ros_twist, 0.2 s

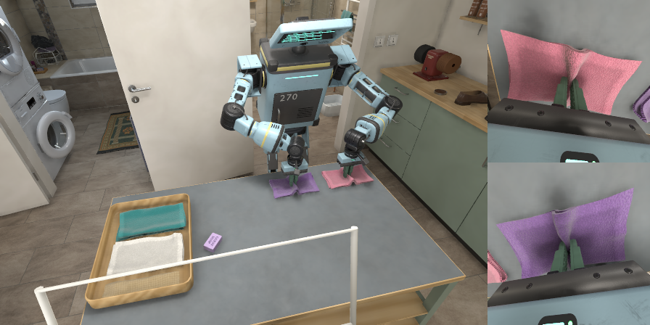R 486 -134 22, 1 -1 -100, 2 -100 1, 8. L 479 140 20, 0 0 -100, 2 -100 0, 8. Base. Camera 1446 -496 910, -79 11 -60, 17 98 -4

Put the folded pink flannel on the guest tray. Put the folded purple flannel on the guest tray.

right_twist: {linear: {x: -0.002, y: 0.000, z: 0.052}, angular: {x: 0.00, y: 0.00, z: 0.00}}
right_gripper: {position: 0.004}
left_twist: {linear: {x: 0.004, y: -0.001, z: 0.059}, angular: {x: -0.01, y: 0.02, z: 0.00}}
left_gripper: {position: 0.005}
cmd_vel: {linear: {x: 0.000, y: 0.000}, angular: {z: 0.00}}
